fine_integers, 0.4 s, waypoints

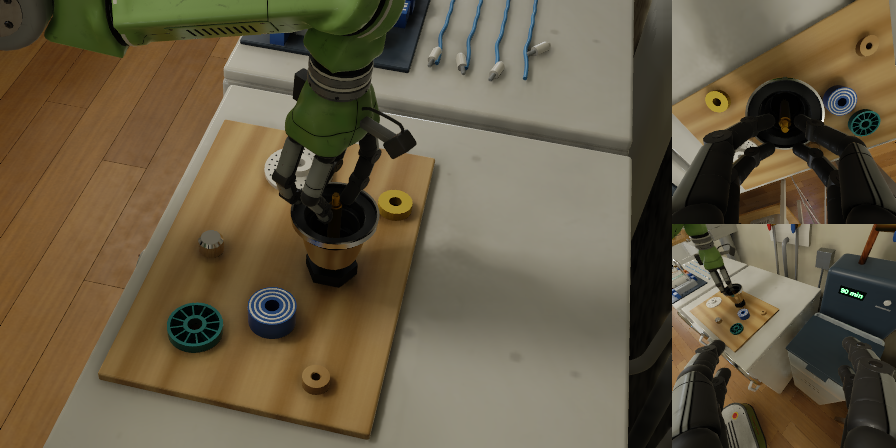R 590 -51 268, 36 70 -61, 85 -52 -10, 126, tips 18 -74 147, 18 74 147, -18 74 147, -18 -74 147. L 577 447 117, -7 1 -100, -15 -99 0, 20, tips 19 18 147, 18 -18 146, -18 -18 147, -18 19 147. Base. Camera 944 -181 807, -34 61 -71, 85 53 5
58999,-5060,26771,-21572,-11474,-9783,12610,1843,-7384,14667,1842,7365,14673,-1842,7365,14673,-1842,-7366,14673,57663,44672,11707,-31309,2371,1031,2034,1869,1827,14663,1842,-1807,14635,-1842,-1799,14655,-1842,1857,14677,0,0,0

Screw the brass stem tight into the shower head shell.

59011,-5064,26728,-21571,-11473,-9763,12610,1842,-7381,14669,1842,7362,14675,-1842,7362,14675,-1842,-7362,14674,58085,43125,11800,-29159,-12474,1101,1987,1869,1727,14663,1842,-1805,14627,-1842,-1741,14623,-1842,1657,14677,23,1,0
